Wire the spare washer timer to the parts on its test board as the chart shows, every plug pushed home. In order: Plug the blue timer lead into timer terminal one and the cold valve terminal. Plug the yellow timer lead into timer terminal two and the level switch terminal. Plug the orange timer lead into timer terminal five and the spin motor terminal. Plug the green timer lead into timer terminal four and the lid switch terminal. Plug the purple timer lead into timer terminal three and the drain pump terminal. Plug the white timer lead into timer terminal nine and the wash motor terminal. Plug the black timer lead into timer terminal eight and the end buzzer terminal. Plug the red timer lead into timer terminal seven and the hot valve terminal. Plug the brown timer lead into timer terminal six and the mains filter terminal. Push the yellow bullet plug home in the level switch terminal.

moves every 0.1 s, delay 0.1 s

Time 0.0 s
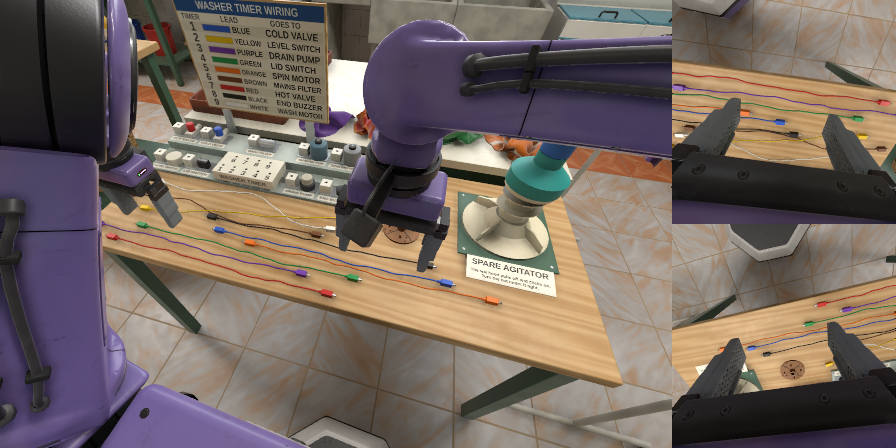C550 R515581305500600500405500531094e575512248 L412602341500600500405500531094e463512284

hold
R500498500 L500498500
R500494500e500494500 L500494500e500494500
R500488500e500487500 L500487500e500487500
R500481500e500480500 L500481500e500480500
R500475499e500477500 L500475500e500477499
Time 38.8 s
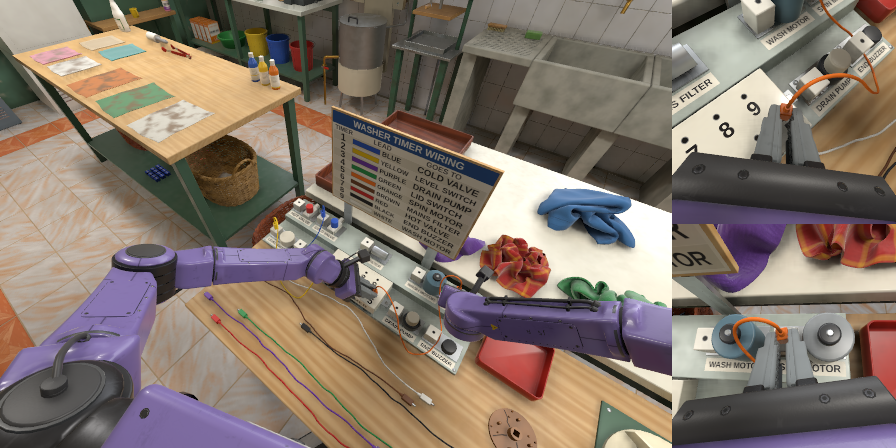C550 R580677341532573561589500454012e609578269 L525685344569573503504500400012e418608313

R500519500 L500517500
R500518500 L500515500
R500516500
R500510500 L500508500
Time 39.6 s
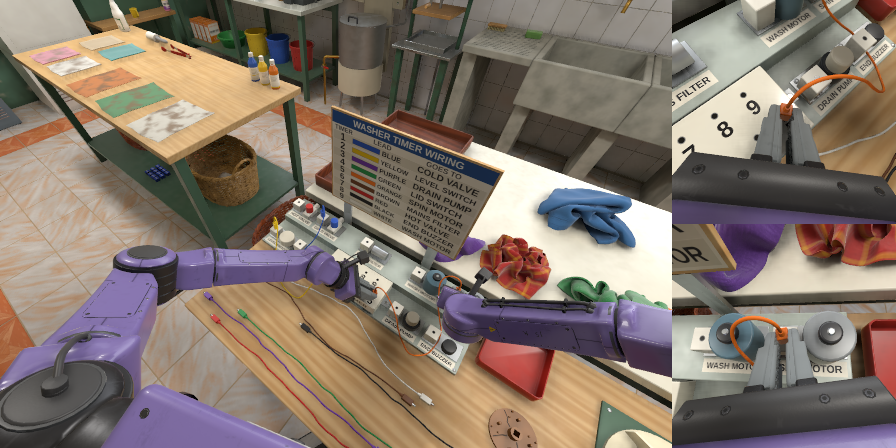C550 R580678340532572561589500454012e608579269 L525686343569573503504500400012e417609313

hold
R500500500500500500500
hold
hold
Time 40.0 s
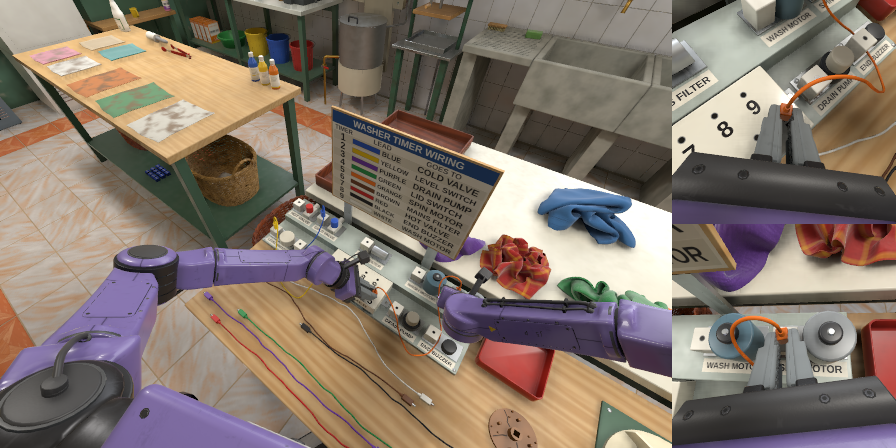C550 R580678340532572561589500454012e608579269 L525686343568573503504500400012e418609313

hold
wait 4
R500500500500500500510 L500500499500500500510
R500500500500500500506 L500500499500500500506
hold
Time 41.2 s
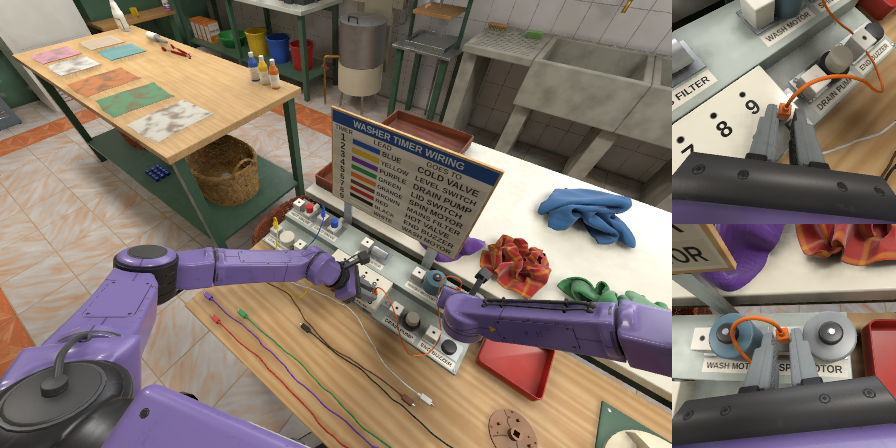C550 R580678340532572561589500454018e608578269 L525686343568573503504500400018e417609312

R493470485 L485469500
R491474480498499499500 L482474499500501502500
R487478468491494498500 L471477499502503508500
R483483455482488496503 L458480500505506516503
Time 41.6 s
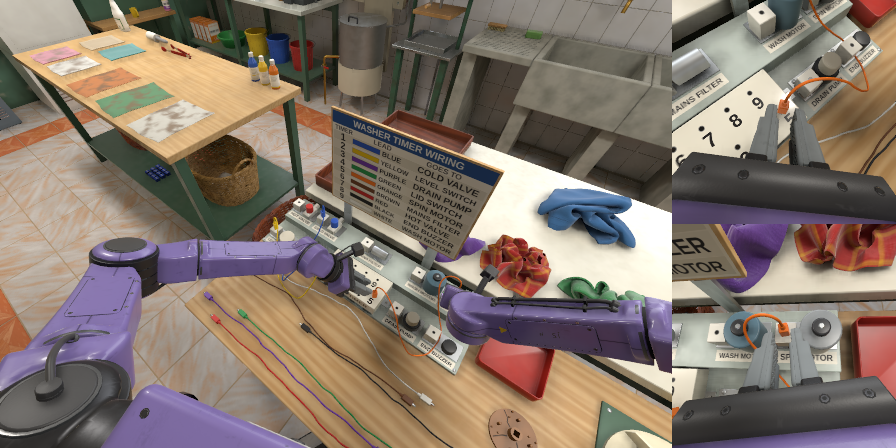C550 R578669335531573560589500454018e611571266 L520676343568573503504500400018e411603313

R480490442473483494500 L445484501508509524500
R478497434468479493500 L438490500509510529500
R478504430466478493500 L433496500510511532500e486473498
R479509429465477493500 L431501501510511533500e487479496
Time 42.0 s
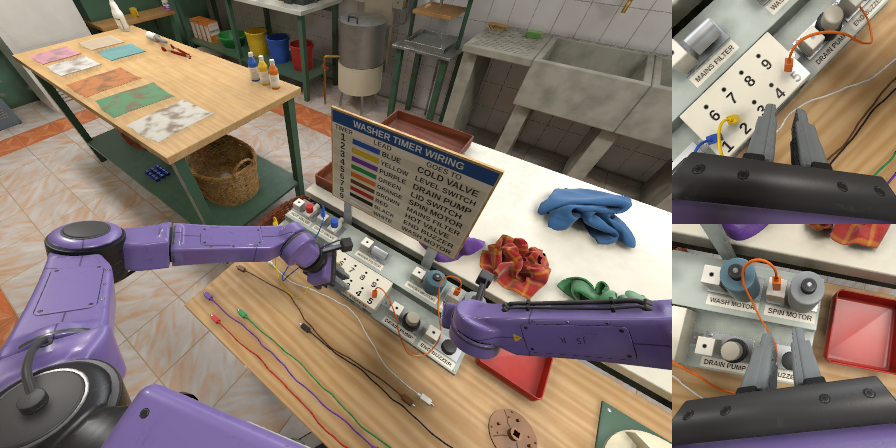C550 R571664317527586544595484473021e612561263 L502670343548588505494508401021e403591312

R480513430464477493500 L431505501510512533500
R481515430464477492500 L431507501510512533500
R481517430464477492500 L431509499510512533500
R482518430465478492500 L432511498510511534500
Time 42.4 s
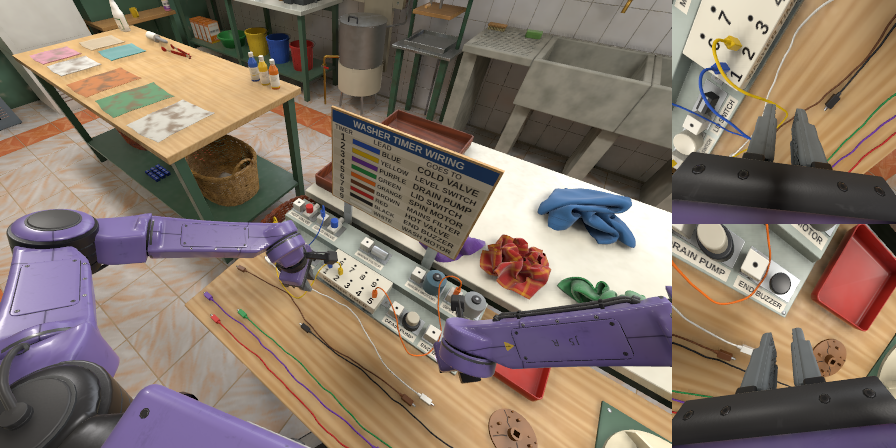C550 R564668291527595512595471511021e606556268 L478671343512599512475515404021e398584310

R483519432465478493500 L433513496510511534500
R483521433464478493500 L435514495510511534500
R484523434464477493500 L437517492510512533500e505501504
R484523437466478493500 L441518489510512532500
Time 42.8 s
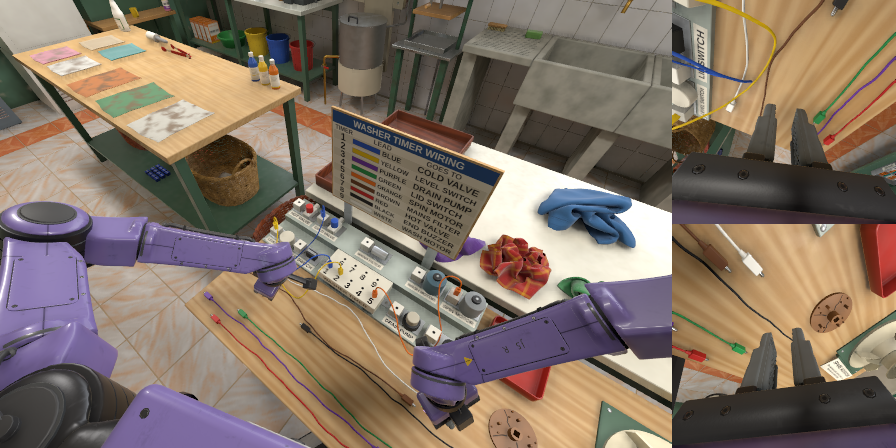C550 R558674267538590480584475548021e593562278 L454676342475593525457512411021e398581310

R487521446470481494500 L451519486509510529500
R489518457475484495500 L463517485508509524500
R493515470482488497500 L476514486506506518500
R496511480488492498500 L487511489504504513500
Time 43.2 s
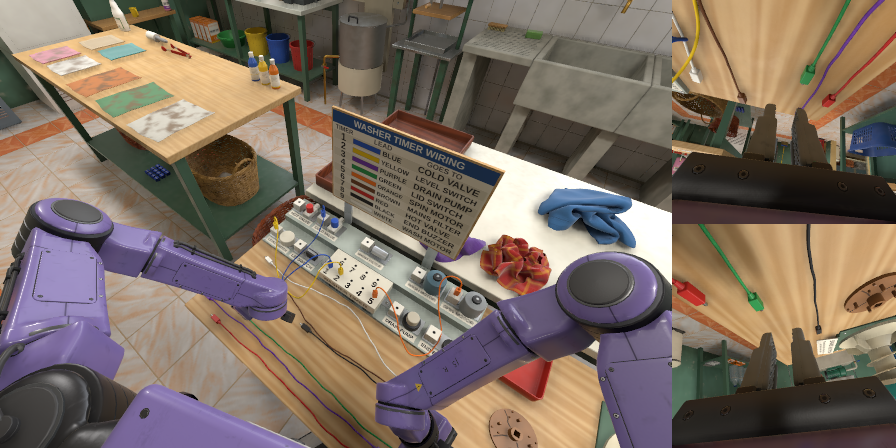C550 R554682246553574459567493574021e577578285 L436682337449576540442504418021e403583314

R498507490494496499500 L494506493502502507500
R499503496
hold
hold
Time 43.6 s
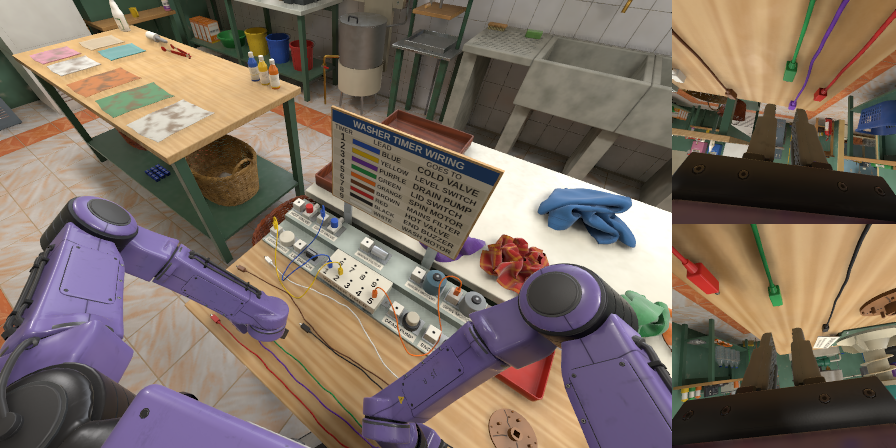C550 R552685241558568455561500579021e571584286 L432685334442568545439500421021e408585316

hold
R498511502 L502510500
R497521502500501500500 L502520500
R497528502 L502527500
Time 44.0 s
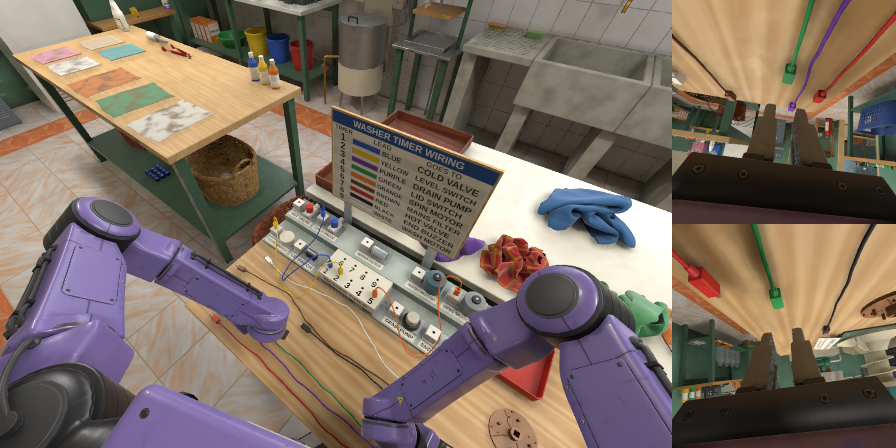C550 R552687242558569456561500579021e571584286 L432687334442568545439500421021e408585317

R498526502 L502526500500501500500
R498521501500500500500 L501521500
R499515500 L500515499
R500509499
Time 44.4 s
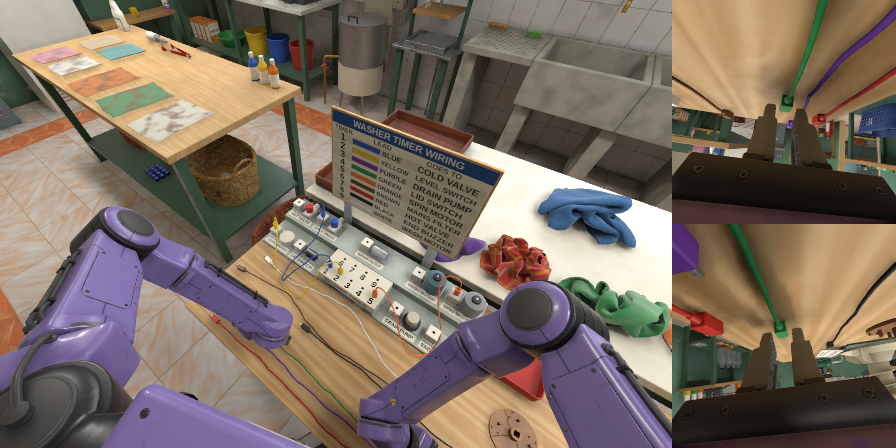C550 R551696242558568455562500579021e568592285 L432695334442568545439500421021e413592317

R500504500500500500479 L500503500500500500479
hold
hold
hold
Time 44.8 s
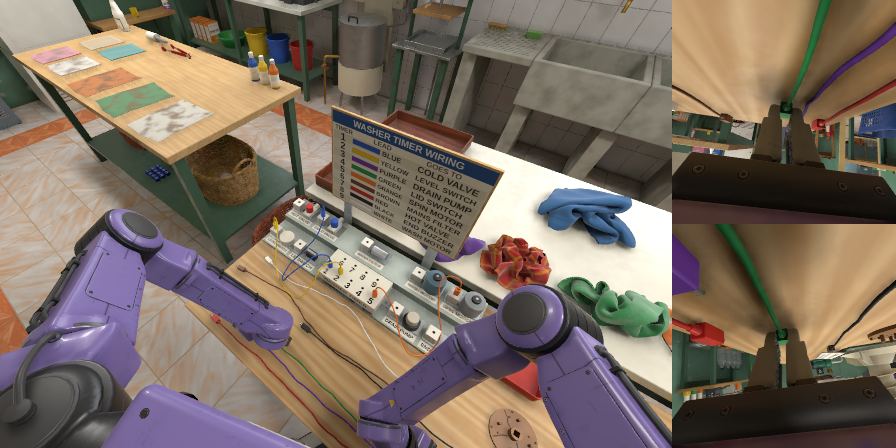C550 R551698242558568455562500579012e568594285 L432697334442568545439500421012e413593317

R500498500 L501498500
R498490501 L502492499500500499500
R496479504501501501500 L503482498499499498500e488489497
R493463509506503503500 L505469498497497492500
R491450514513506505500 L506458499495495486500
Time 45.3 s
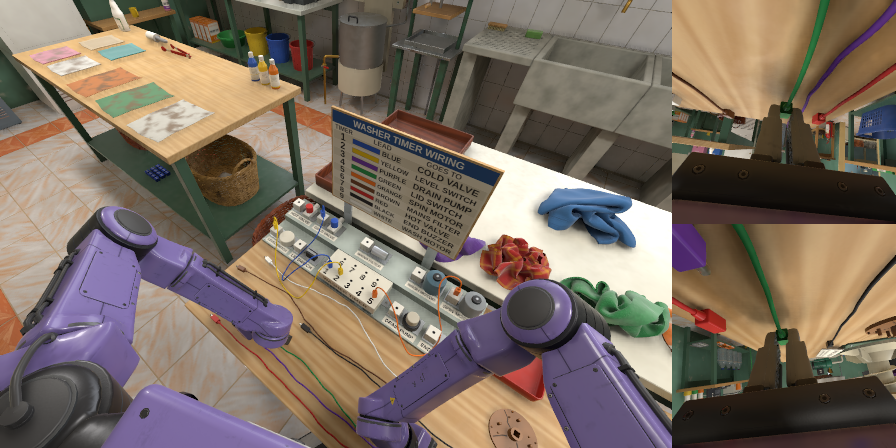C550 R550693243557569455562500578012e568591285 L433693334443569544439500421012e412591317

R487441522518509508500 L508450502494493480500
R485439529521511509500e533434493 L509446505493491477500
R482442540523512510500 L511445511492490475500
R480448549525513511500 L512447518492490474500
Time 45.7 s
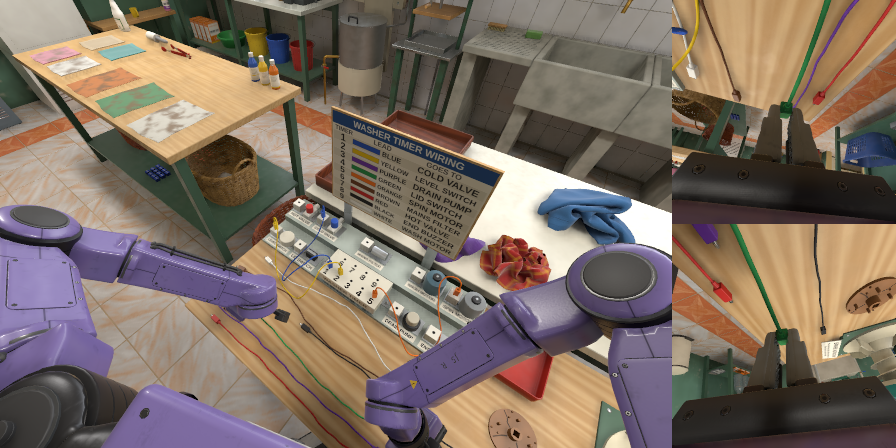C550 R545673251544583467571490570012e578572285 L436675335459585533448508415012e394580308

R477458559526513512500 L513453527492490474500
R475467567527514512500 L514459536491490473500
R475479573528514512500 L515470546491490473500
R474488577529515513500 L516481553491490472500
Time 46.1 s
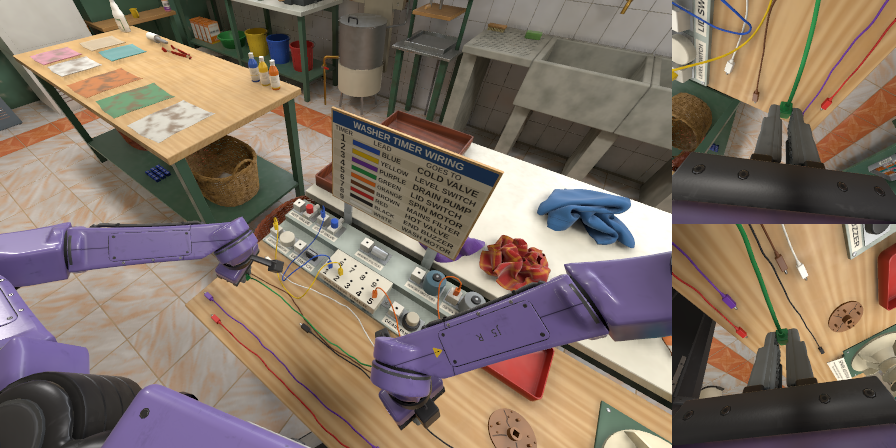C550 R537658273528596490583481552012e588556279 L441659345486597520462513408012e382576294

R475497578529515514500 L516494556491490471500e510500515
R475505579530515514500 L516503558491490471500
R476512578530514514500 L516513557492489471500
R477518576530514513500 L517519555492489471500
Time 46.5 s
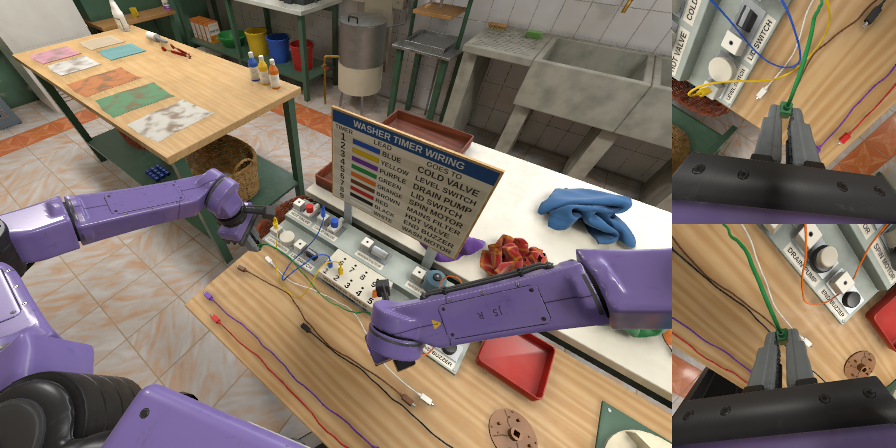C550 R528657300513597521594481528012e590555278 L446656365519598508479512403012e385574298

R479525574530514513500 L517528551492489470500
R481529570529514513500 L518533546492489471500
R485530559526512512500 L518534536492490474500
R489529547522510510500 L517532525494492479500
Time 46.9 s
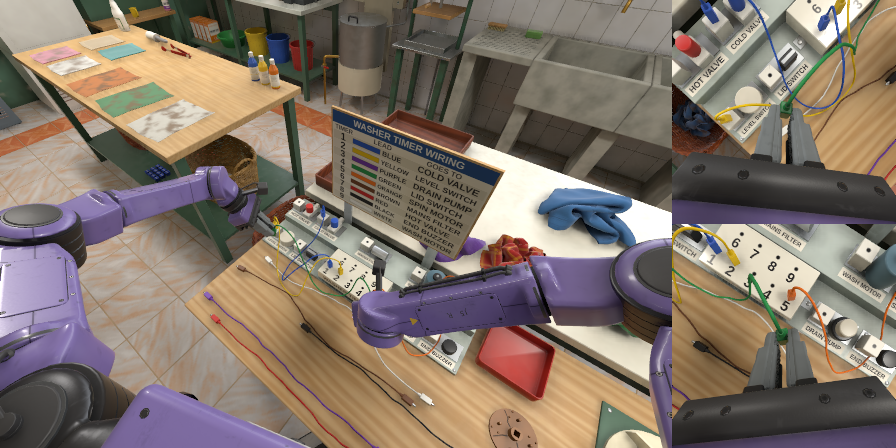C550 R520665327505585552599491506012e585567283 L453665383552585503496506400012e396581309

R494525531516507507500 L515526513495494484500
R497519520511505505500 L511520505497495489500
R499511509 L507512501498497494500
R501506503503501501500 L503506499
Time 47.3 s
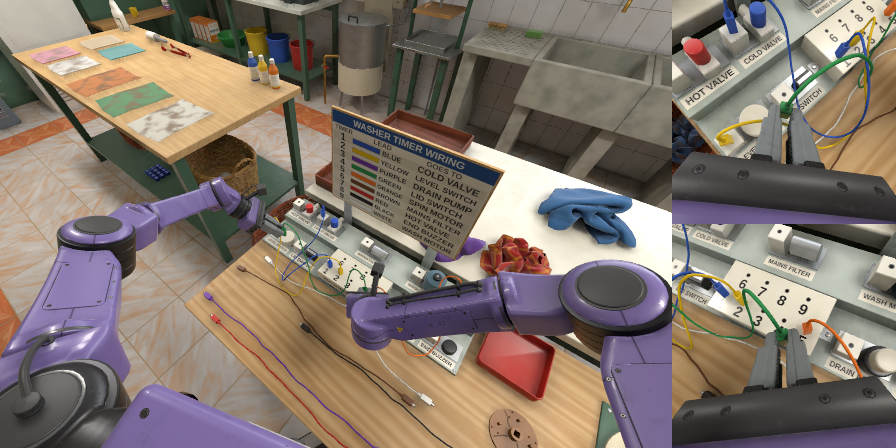C550 R518673338503574567600499496012e580579284 L457673389567574503504501400012e407592314

hold
hold
R500500500
R500500502 L502501499
R500504510 L511504500
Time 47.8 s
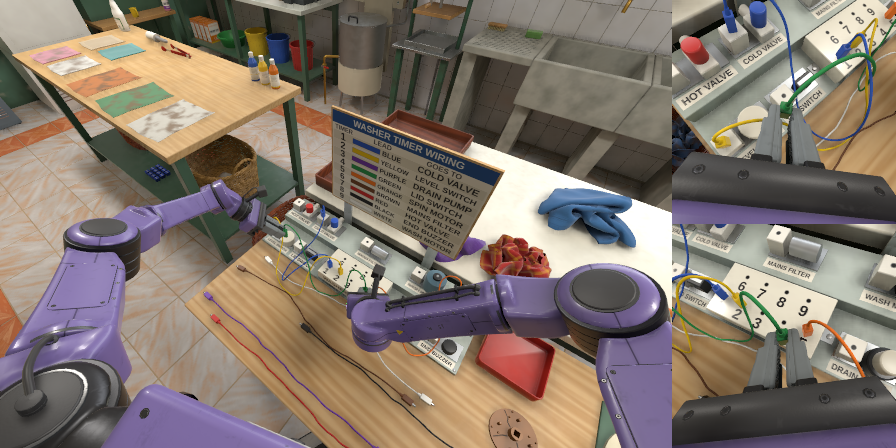C550 R518674339503573568600500495012e579581284 L458674389568573503505500400012e408594314

R500508519 L520509500
R501513524 L525513501
R501515522 L524516501
R501515515 L517515500
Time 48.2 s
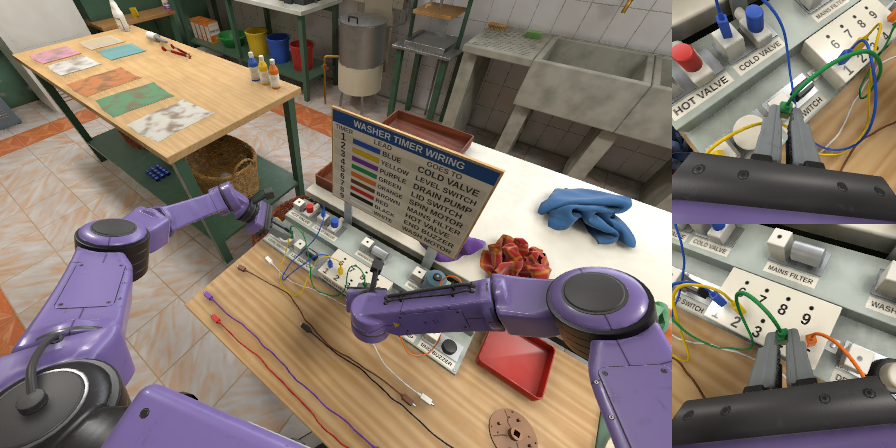C550 R518677344503573568600500495012e578584285 L463677389568573503504500400012e411596316

R500514508 L509514499
R500513502 L502512499
R499512500 L501513499
R500512500 L500512500
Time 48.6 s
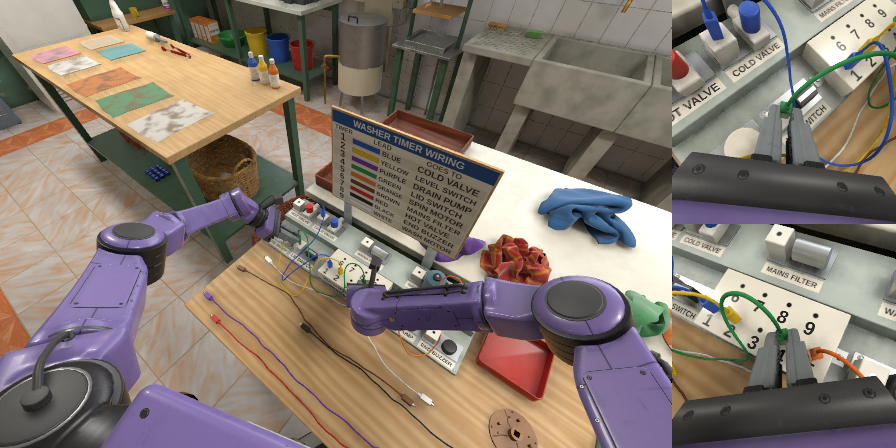C550 R518682348503573568600500495012e576589284 L468682389568573503504500400012e416599316

R500512500 L500514499499500500500
R500515500 L500516500
R500518500 L500519500
R500516500 L501519500
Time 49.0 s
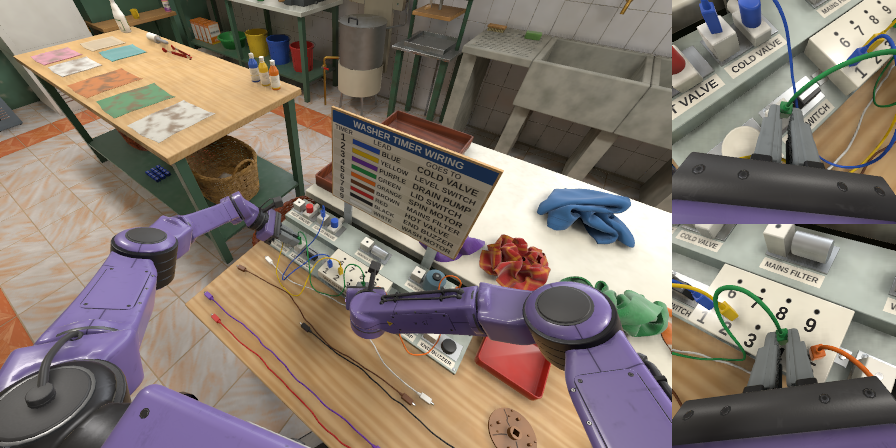C549 R518686350503572569600500495012e574592285 L468685390569572504505500400012e419602318

R500515500 L501515499
R500509500 L501509499
R500503500 L501503499
R500502500 L500502499
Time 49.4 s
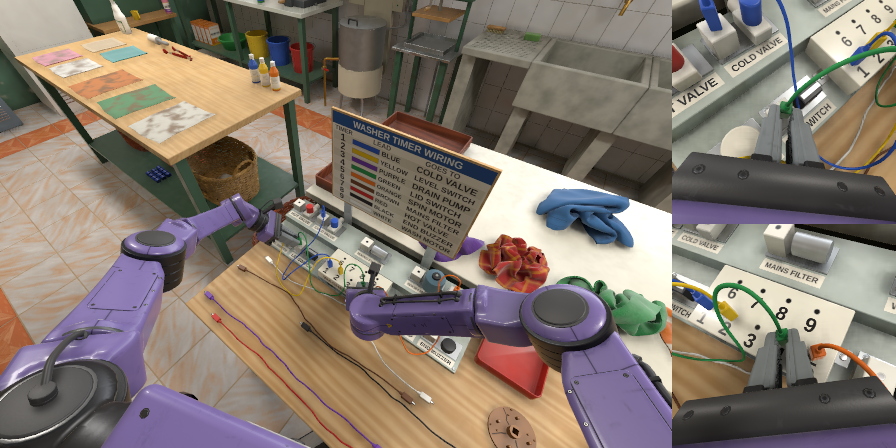C549 R518686350503571571600500495012e574593286 L468686391570572505506501400012e421604319

L500501499
hold
hold
R500500500500500500500 L500500500500500500500
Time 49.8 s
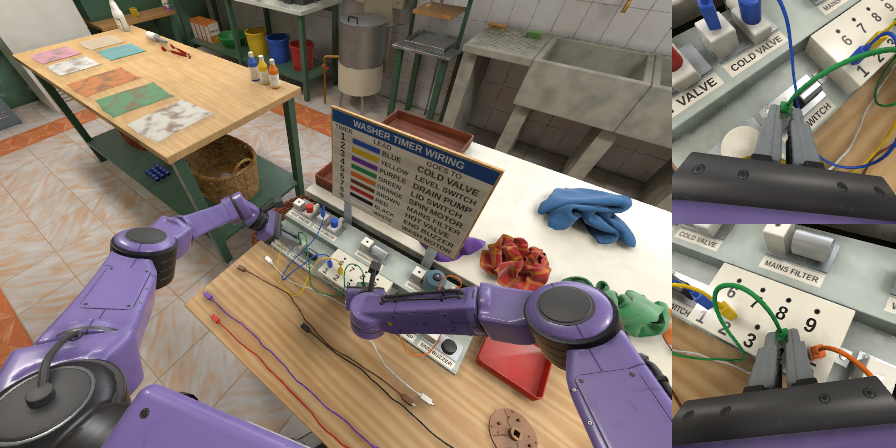C550 R518685349503572569600500495012e575591284 L468685389568573503505500400012e419602317

hold
hold
hold
R500500500500500500510 L500500500500500500510
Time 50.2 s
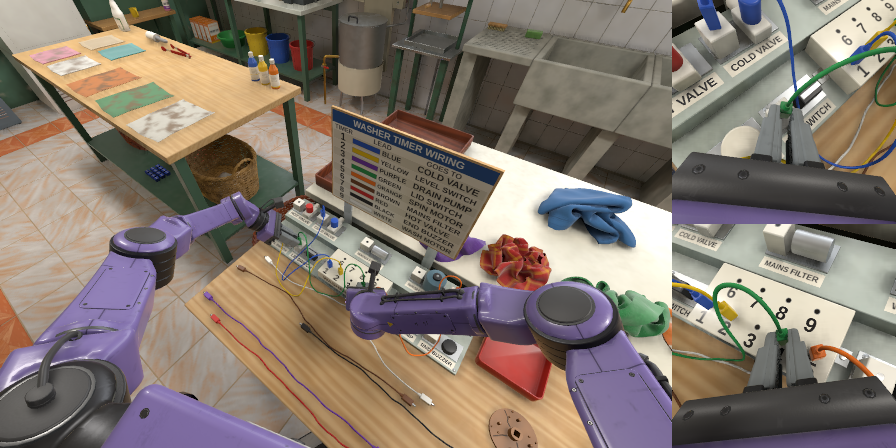C550 R518685348503572569600500495012e575591284 L468685389568573503505500400012e418602316

R500500500500500500506 L500500500500500500506
hold
hold
R500499500 L500499500
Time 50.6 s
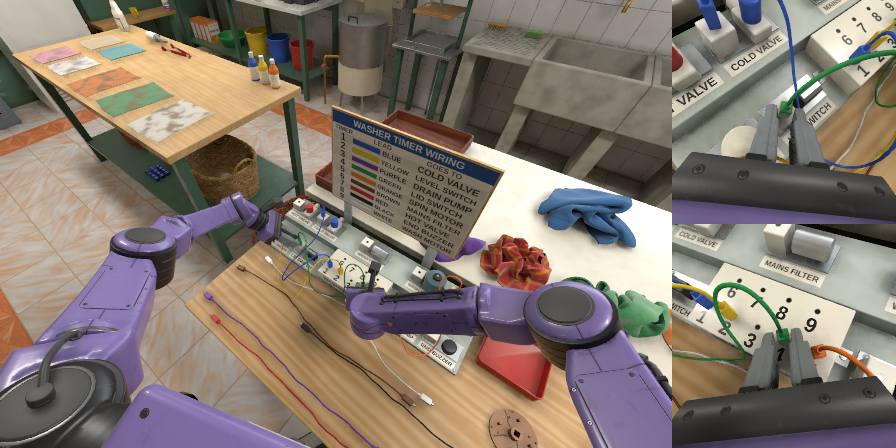C550 R518685348503572569600500495018e575591284 L468685389568573503505500400018e419602316

R500489495499500500500 L496489499
R500475489 L490476499
R500468485 L485469498
R499469481499500500500 L483470496500501501500
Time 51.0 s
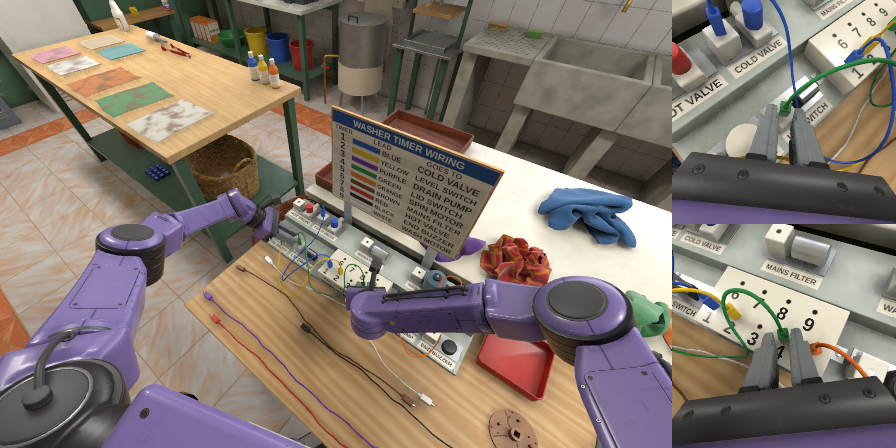C550 R518680346503573568600500495018e576588284 L466680389568573504505500400018e415599316

R499473470492496497500 L475475491502504509500
R500476456483491492503 L465478486505507519503
R501481441474487488500 L454483479508510528500
R502487430468484485500 L448489473510512532500
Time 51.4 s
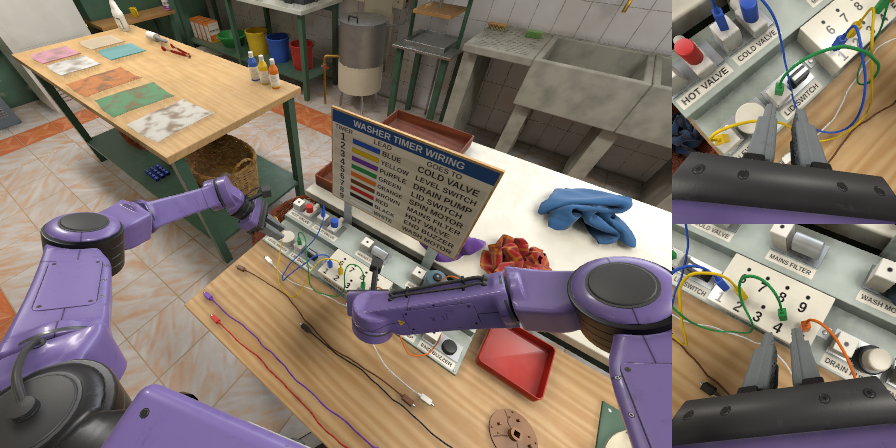C550 R518670334503581559600494502021e581577284 L456671385557582503500504400021e404589313

R502494424465483484500 L444498469511513535500
R503499422464482483500 L444504468511514536500
R504504422464482483500 L445509467511514537500
R505508422463482484500 L447512467511513537500
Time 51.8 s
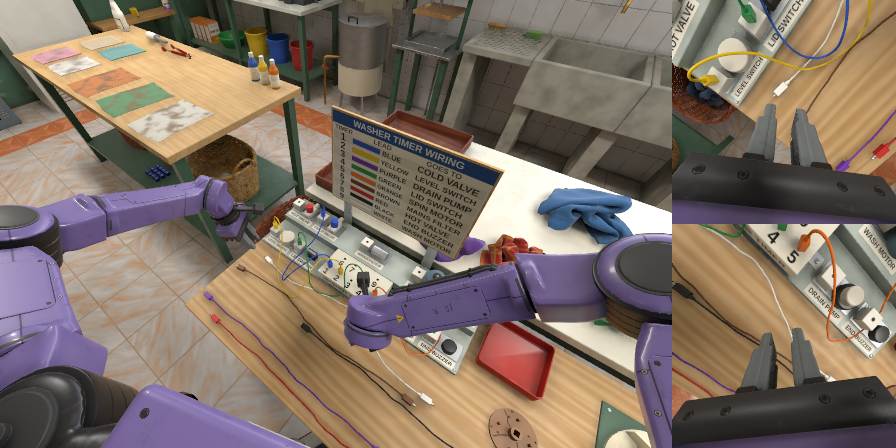C550 R519668308513596523594481528021e580566284 L436671375519598510480514403021e392578305

R505512422463482484500 L448515466511513537500
R505514423463482484500 L450516466511513537500
R505518425463482483500 L453518465511513537500
R506521428464482483500 L457520465512513537500e498509496
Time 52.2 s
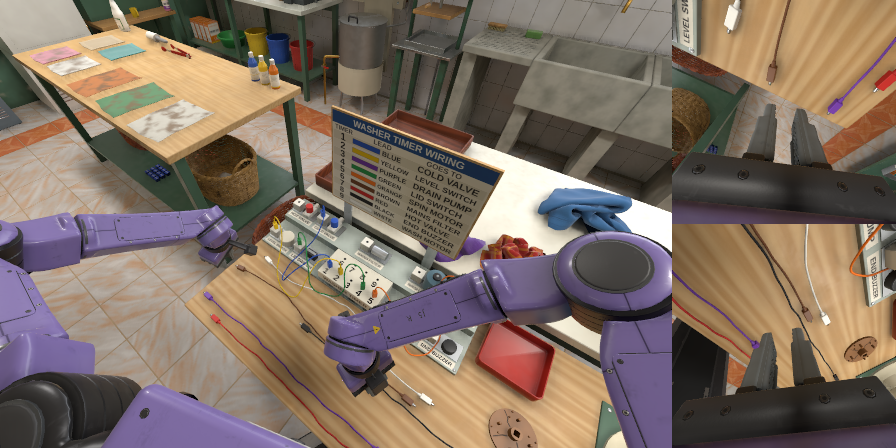C550 R521672280531594485580482557021e572568286 L417676362478595523458512410021e385575298

R505524438467484485500e461542502 L464520468511512533500e504508505
R505524452472486488500e471548497 L472518472509511529500e510509514
R503522468479490491500e481545495 L482513479507508522500
R503519482486493494500e488539493 L489510484505506516500
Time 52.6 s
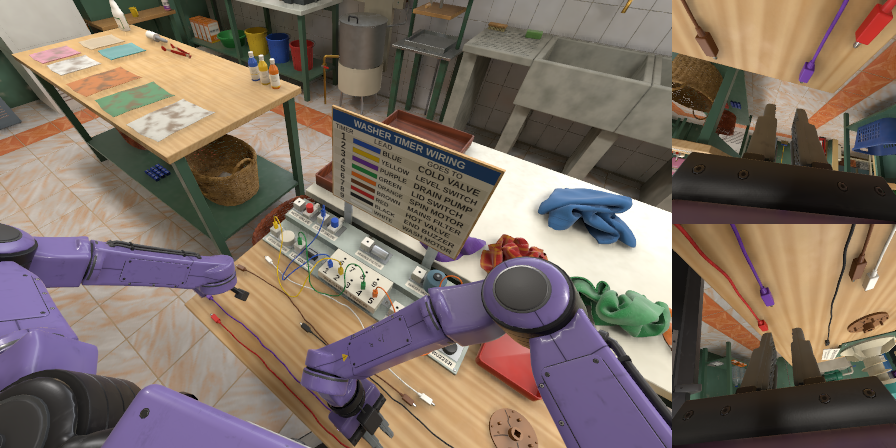C550 R523680259553575460565495576021e559582287 L405682351448576540442503419021e386578299

R502513492492496496500 L495506491503503509500
hold
R500502499 L499501499
hold
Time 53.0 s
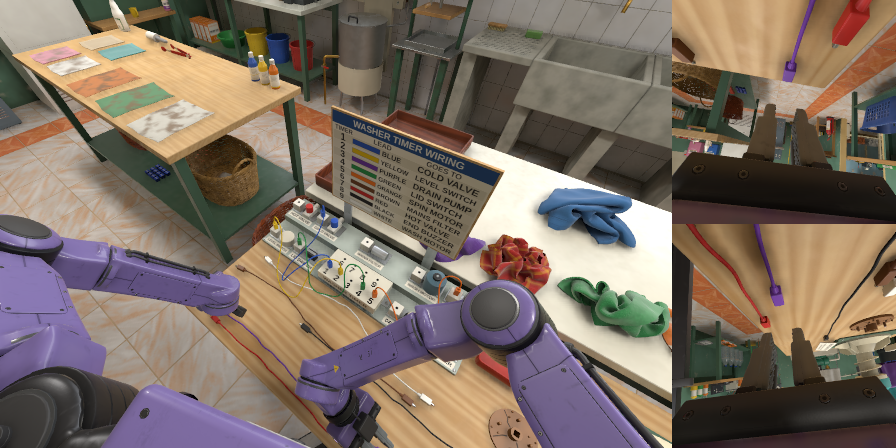C550 R524685256558568455561500579021e555592285 L403685348442568545439500421021e390580303

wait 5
L500499501
hold
hold
L500500500
hold
R500504500 L500504499
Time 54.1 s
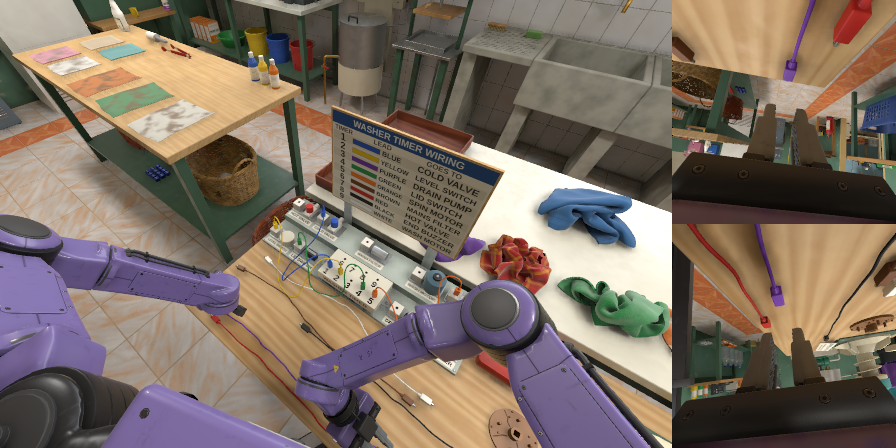C550 R523685256558568455561500579021e555592285 L403685348442568544439500421021e390580303

R500514501e501515496 L501514499
R499524501e501525493 L502523499
R500528501e502529491 L503528499
R500526501e503527490 L503526499
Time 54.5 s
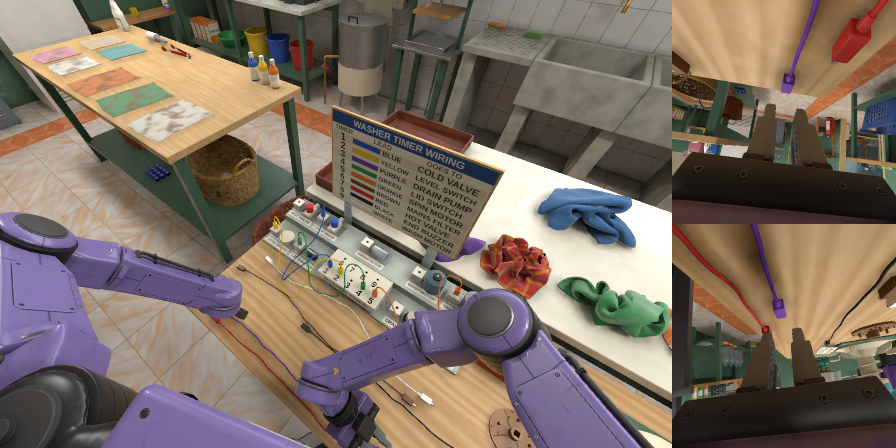C550 R523690256558568455561500579021e555596284 L403690348442568544439500421021e392581305

R500520500e503522491 L501520499
R500513500e502515494 L501513500
R500507499
R500503500500500501479 L500502500500500500479
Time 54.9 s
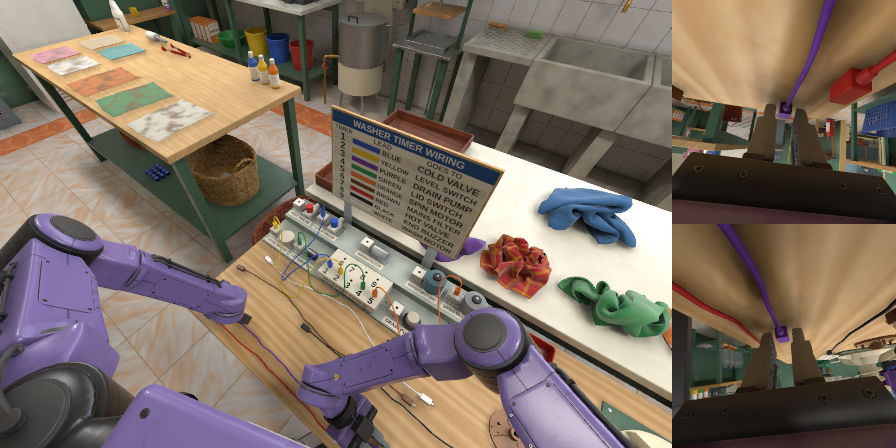C550 R523697256558568455561500579021e555605281 L404697348442568544439500421021e397586309

hold
hold
hold
R500496500501500500500 L501496500
R498487502 L504487503
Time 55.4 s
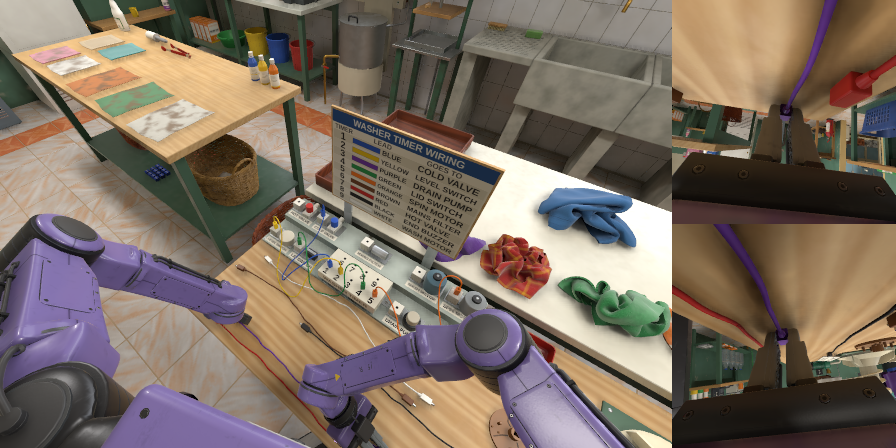C550 R523697256558568455561501579012e556605281 L404697348442568544439500421012e397586309

R497474504504502501500 L510473506500499498500
R496459508512507504500 L518458509499496493500
R497447512520512506500 L527447510499492485500
R498439518525516508500 L537440510499487478500
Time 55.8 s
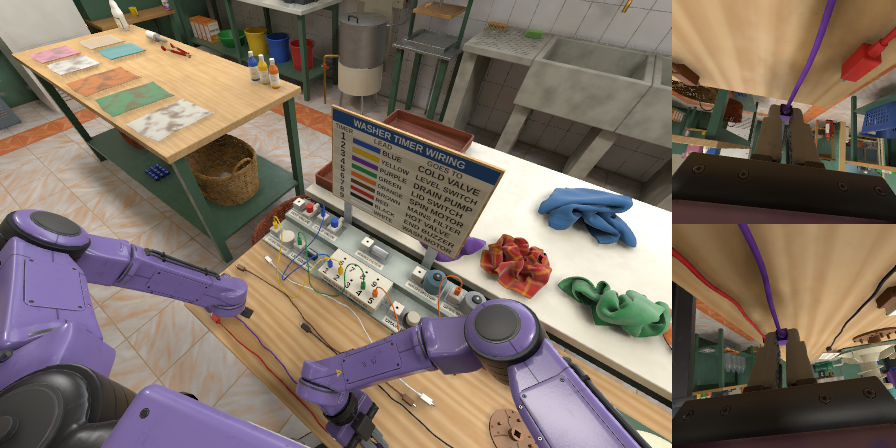C550 R522689258555572458563497577012e560600283 L407689349443570543440501420012e394581306

R501437524528517509500 L547440508499484472500
R504439534530518510500 L557445506498482469500
R508446543532519510500 L566453503498481467500
R513458553532520510500 L575463499497480465500
